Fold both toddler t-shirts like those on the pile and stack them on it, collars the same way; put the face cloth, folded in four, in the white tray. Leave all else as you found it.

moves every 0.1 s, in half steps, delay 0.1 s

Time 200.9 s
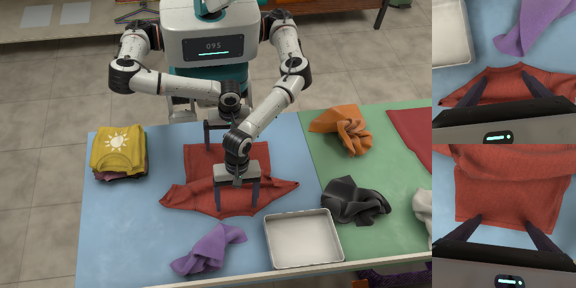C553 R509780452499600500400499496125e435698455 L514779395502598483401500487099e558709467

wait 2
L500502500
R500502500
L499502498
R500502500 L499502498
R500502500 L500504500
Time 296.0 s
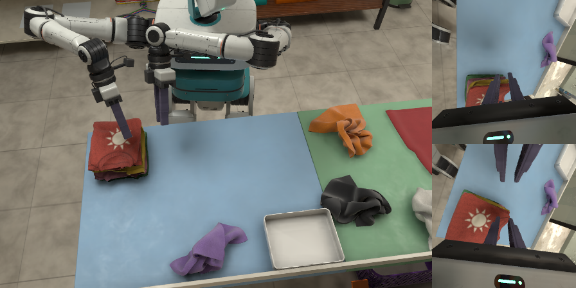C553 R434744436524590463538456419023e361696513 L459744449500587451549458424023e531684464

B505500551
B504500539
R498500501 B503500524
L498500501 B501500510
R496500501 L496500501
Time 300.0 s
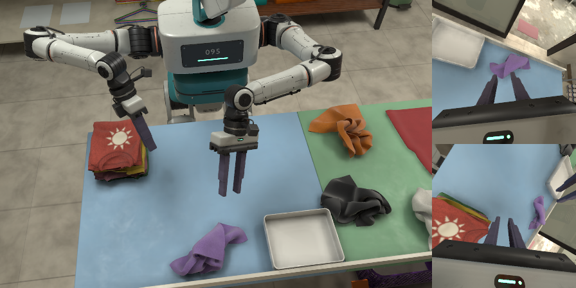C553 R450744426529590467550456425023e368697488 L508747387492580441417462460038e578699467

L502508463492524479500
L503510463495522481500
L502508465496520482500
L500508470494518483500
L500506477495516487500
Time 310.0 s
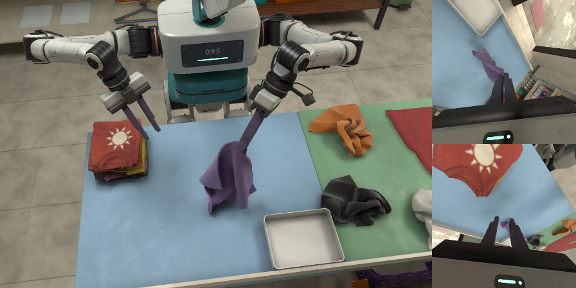C553 R452735432540588475575484564030e366700488 L515714405456582463468447422004e593694477

R503496503490472502504 L505462532511482519500
R503498503491472499500 L507462531511482519500
R503500503492470501500 L507460531511482519500e522488524
R503500503490470502500 L507460531511482519500
R503500503489470500500 L507460531513484519500
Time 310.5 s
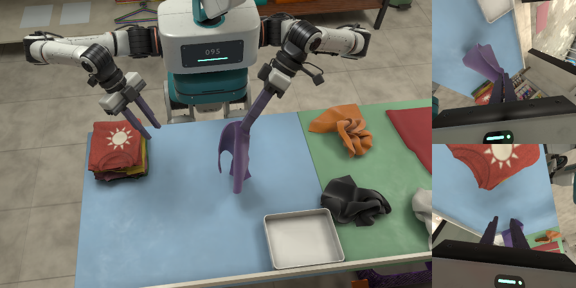C553 R453734433546586479554491584034e366702489 L517703414448577462492452413004e599692482

R503500503488472496500 L507458531515488518500
R503500503487472494503 L509458531517488517500
R505500502486472492500 L510456533517490517500
R505498502488472491505 L512456534515490518500
R504500505489472493500 L512458532516490520500
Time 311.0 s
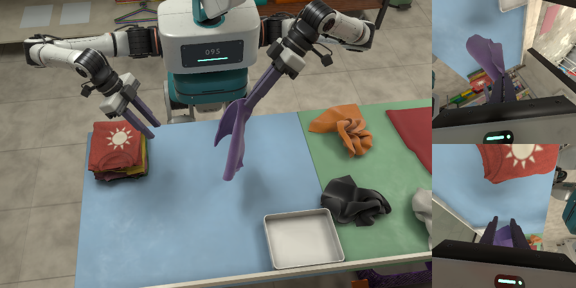C553 R454734433554582483529501596037e364706490 L519692423440572466511465407004e602689487

R505500502487474494500 L512456532518490519500
R505500502487476494500 L513458529516490515500
R503500503489478493500 L512462528514492514500
R503500503494482494500 L508472523510494511500
R503500501494488496500 L505480515507496508500
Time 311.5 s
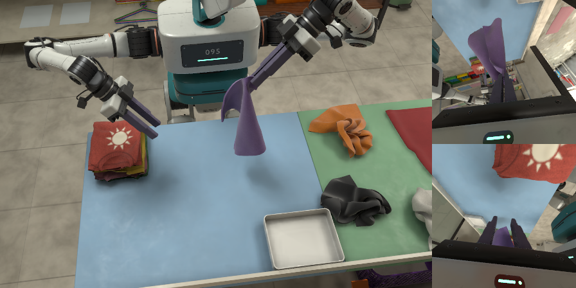C553 R455734434563577488505511599039e363709491 L523680431432566470524482405004e605688491

R502500499497494499500
L501496502
hold
R501500502500500500500 L500500500
hold
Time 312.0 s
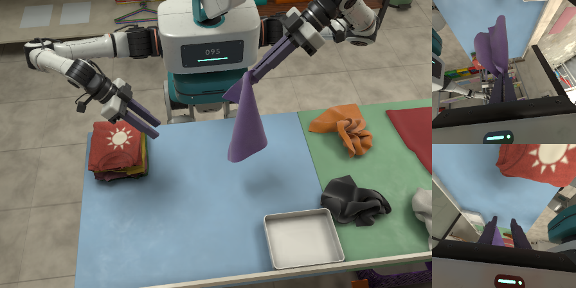C553 R456734434565575490500513599039e363710491 L523678433430565471527485405004e606688492

R500500500
hold
hold
hold
hold
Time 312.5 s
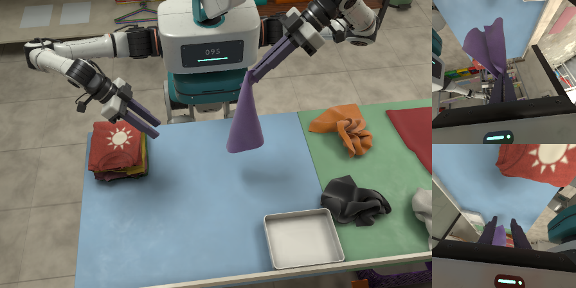C553 R456734435565575490499513599039e363710491 L523678433430565471527485405004e606688492

hold
hold
hold
hold
hold
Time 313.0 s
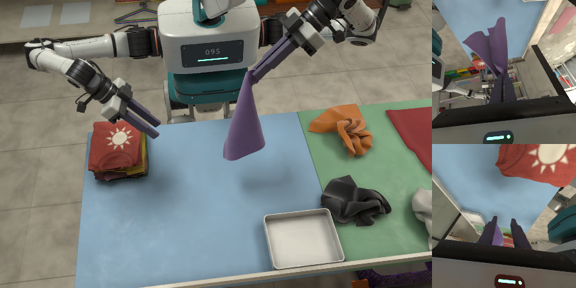C553 R456734435565575490500513599039e363710491 L523678433430565470527485405004e606688492

hold
hold
hold
hold
hold
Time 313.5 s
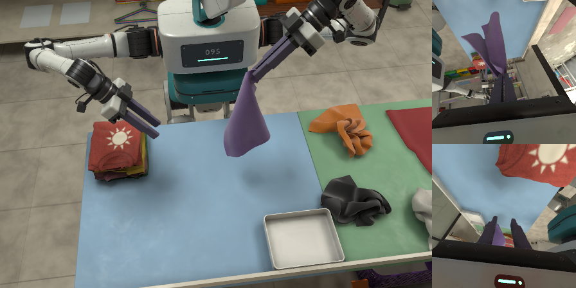C553 R456734435565575490500513599039e363710491 L523678433430565470527485405004e606688492

hold
hold
hold
hold
hold
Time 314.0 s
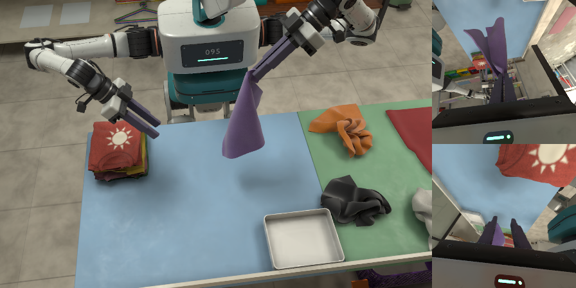C553 R456734435565575490500513599039e363710491 L523678433430565470527485405004e606688492

hold
hold
hold
hold
hold
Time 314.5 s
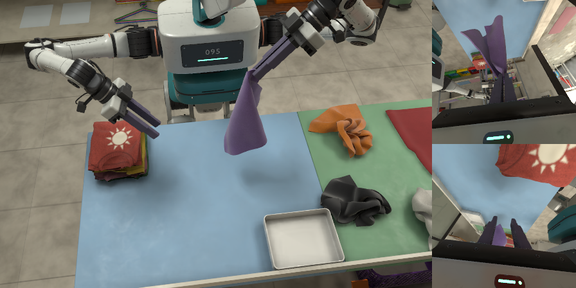C553 R456734435565575490500513599039e363710491 L523678433430565470527485405004e606688492

hold
hold
hold
hold
hold
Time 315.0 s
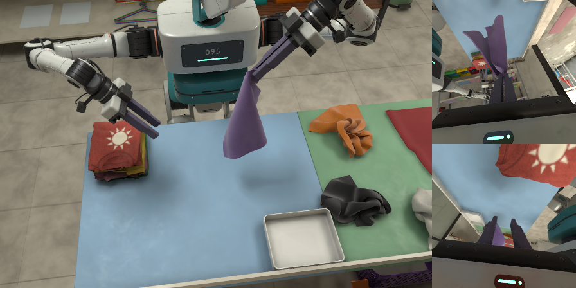C553 R456734435565575490500513599039e363710491 L523678433430565470527485405004e606688492

hold
hold
hold
hold
hold
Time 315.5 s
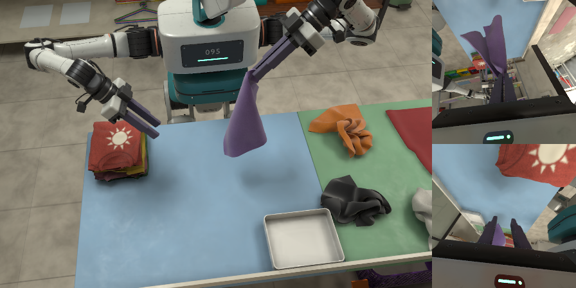C553 R456734435565575490500513599039e363710491 L523678433430565470527485405004e606688492

hold
hold
hold
hold
hold
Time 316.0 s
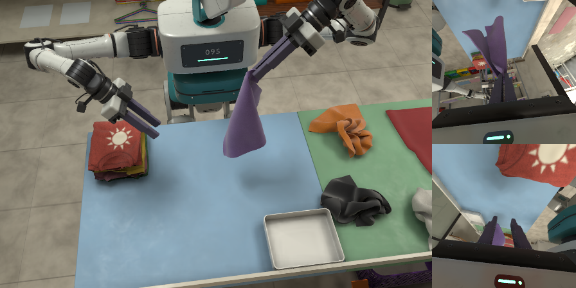C553 R456734435565575490500513599039e363710491 L523678433430565470527485405004e606688492

hold
hold
hold
hold
hold
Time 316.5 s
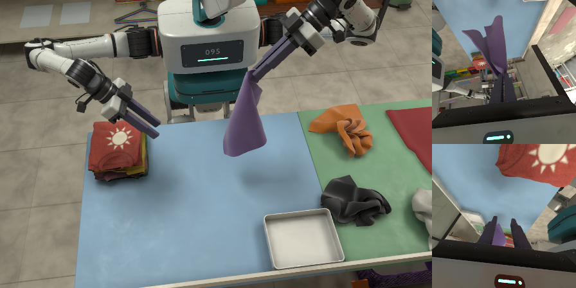C553 R456734435565575490500513599039e363710491 L523678433430565470527485405004e606688492

hold
hold
hold
hold
hold
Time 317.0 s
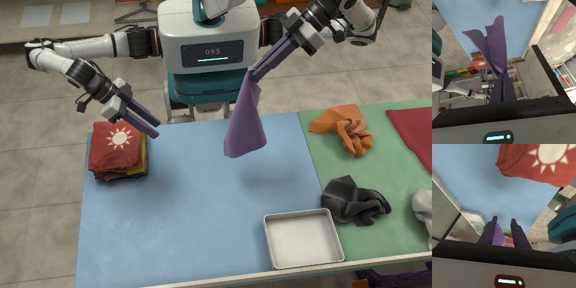C553 R456734435565575490500513599039e363710491 L523678433430565470527485405004e606688492

hold
hold
hold
hold
hold
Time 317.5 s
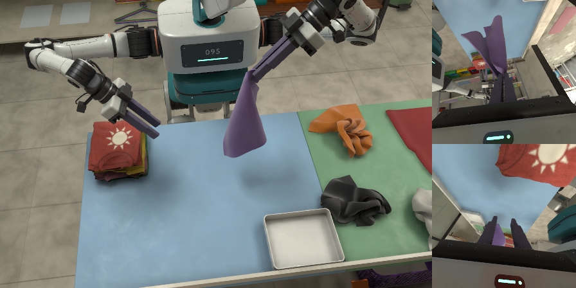C553 R456734435565575490500513599039e363710491 L523678433430565470527485405004e606688492

hold
hold
hold
hold
hold
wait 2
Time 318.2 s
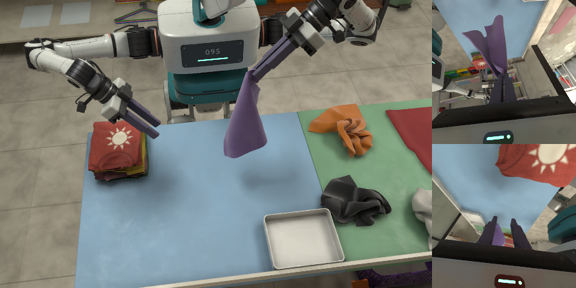C553 R456734435565575490500513599039e363710491 L523678433430565470527485405004e606688492

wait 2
R500500500499500498500 L501500497500494500500
R502500499501498497500 L501500497500490500500
R502498499502498495500 L501500497500486500500
R503498497502498493503 L502500495501480502500
R503496497501500491500 L504500492501476502500
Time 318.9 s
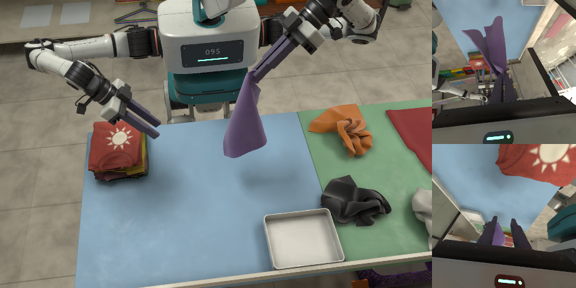C553 R456733434567574492499512599039e363710491 L524678432433565465535486407004e607687493

R501496497503500490500 L504500492500476500500e505484519
R501496497503498490500 L504500492500476500500
R503498497503498490504 L504500492500474500500
R505498496503498490500 L504502492500474500500
R503498497504498492500 L502500493500476500500
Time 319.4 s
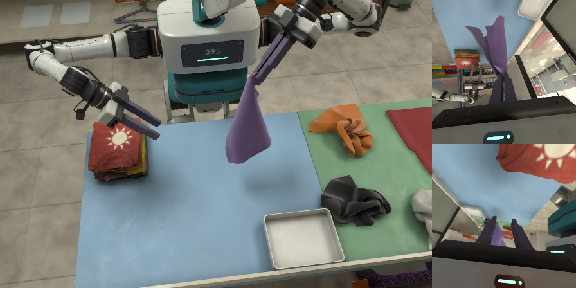C553 R457733434574567494499510599043e362712492 L525678430443565450556486418004e608684498

R504496499504498492500 L504500492500476500500
R504496499503498490500 L504502492500474500500
R503498497503498490500 L504502492500474500500
R503498497503498490503 L502500493500474500500
R503496497501498491500 L504500492502474499500
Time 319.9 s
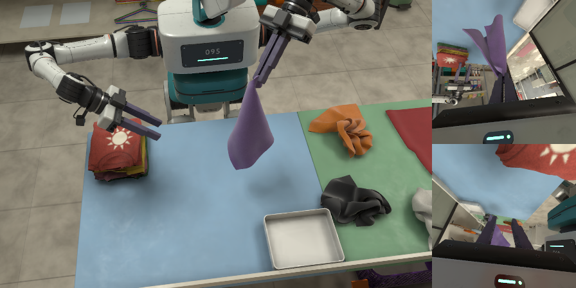C553 R458732433579561498497507600043e362713492 L525678428456565438574486434004e607680501

R503496497501498491500 L504502492502474499500
R504496499503498490500 L501502491500476500500
R504498499504498492500 L502502493498476501500
R503498497502498493500 L504502492500474500500
R503496497501500491500 L504502492499474498500
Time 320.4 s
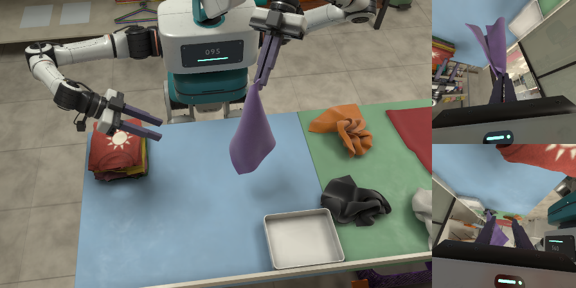C553 R459731432584555501496505600046e362714492 L526679426472565429588487454004e603675501

R503496497501500491500 L502502493500474500500e477474506
R504498499502498493500 L502502493500474500500
R506498498504498492500 L504502492500476500500
R503496497503498490503 L504504492500476500500
R503496497501498491500 L504504492500474500500
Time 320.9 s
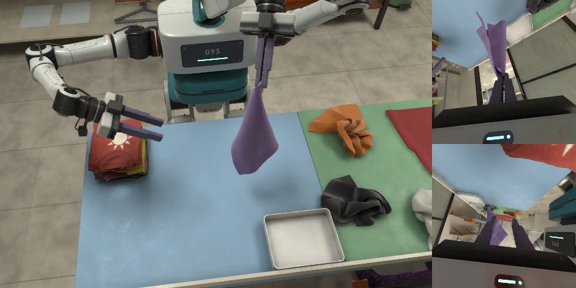C553 R460730431588548503495503600046e362715492 L527680424490565425596487476004e596668502

R503498497502498493500 L502502493500474500500
R503498497502498493500 L502504493500474500500
R504496499502498493500 L502504493499476498500
R504496499502500493500 L502502493499478498500
R503498497502500493500 L502502493500480500500
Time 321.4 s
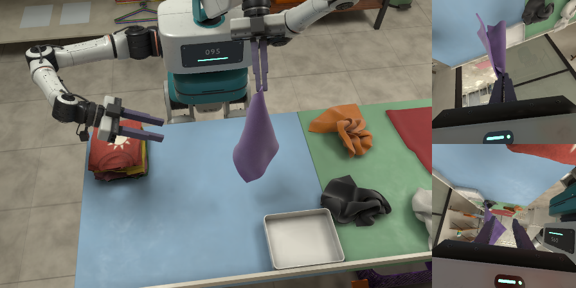C553 R461729431591541505493502600049e362716491 L528681422509565425599486499004e587663501

R501498497500498494500 L502502495498484501500
R502498499501498496500 L501502497498488501500
L500500500500494500500
L500500500
hold
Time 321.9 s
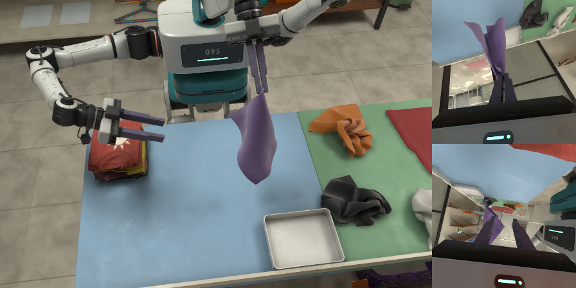C553 R461729430593537506493502600049e362716490 L528681421517565426598486511004e582660500

hold
hold
hold
hold
hold
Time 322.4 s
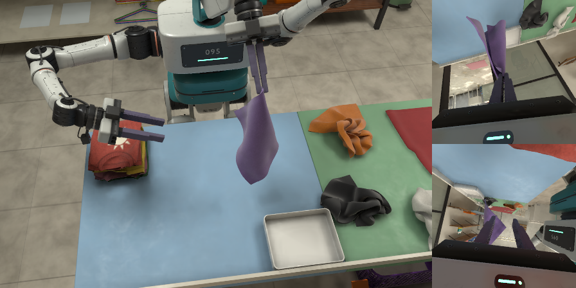C553 R461729430593537506493502600049e362716490 L528681421517565426598486511004e582661500

hold
hold
hold
hold
hold
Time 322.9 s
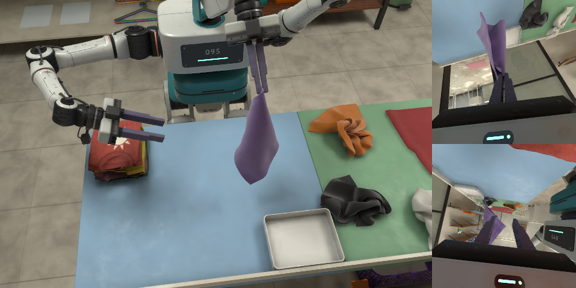C553 R461729430593537506493502600049e362716490 L528681421517565426598486510004e582661500

hold
hold
hold
hold
hold
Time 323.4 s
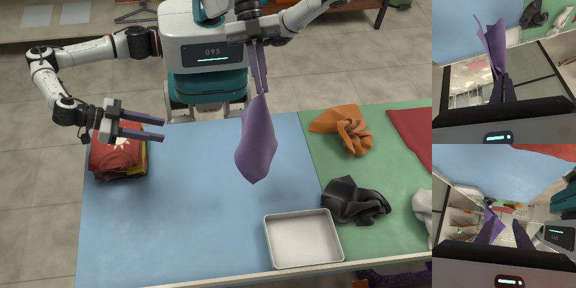C553 R461729430593537506493502600049e362716490 L528681421517565426598486511004e582661500

hold
hold
hold
hold
hold
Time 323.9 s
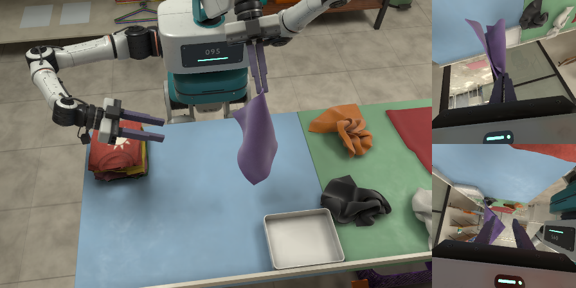C553 R461729430593537506493502600049e362716490 L528681421517565426598486511004e582661500

hold
hold
hold
hold
hold
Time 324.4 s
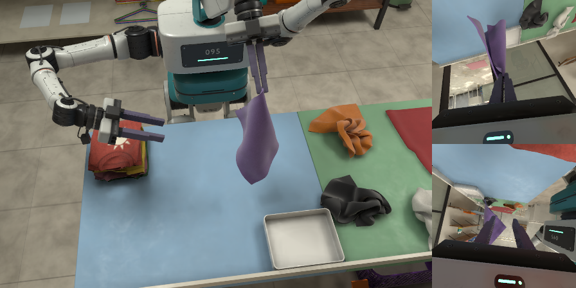C553 R461729430593537506493502600049e362716490 L528681421517565426598486510004e582661500

hold
hold
hold
hold
hold
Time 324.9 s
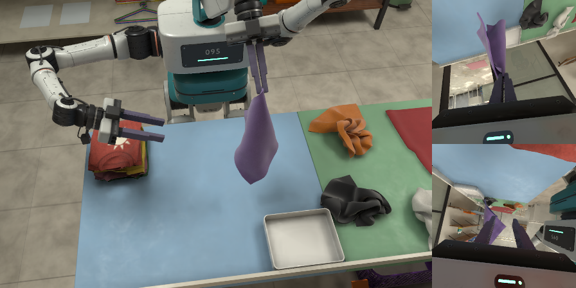C553 R461729430593537506493502600049e362716490 L528681421517565426598486510004e582661500

hold
hold
hold
hold
hold
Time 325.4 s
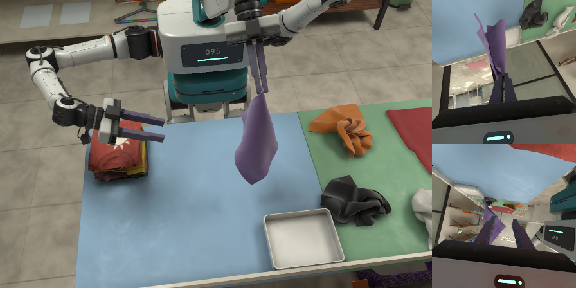C553 R461729430593537506493502600049e362716490 L528681421517565426598486510004e582661500

hold
hold
hold
hold
hold
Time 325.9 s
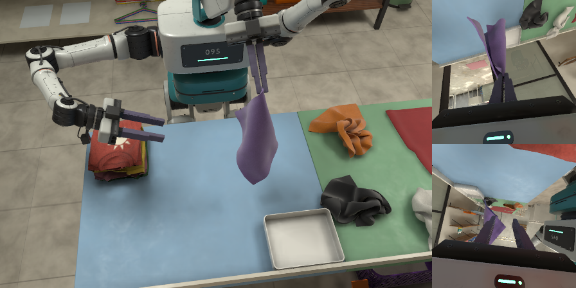C553 R461729430593537506493502600049e362716490 L528681421517565426598486510004e582661500

hold
hold
R509494507500506500500
R521488516500512500500
R532480524498518501500
R543476529498524501500
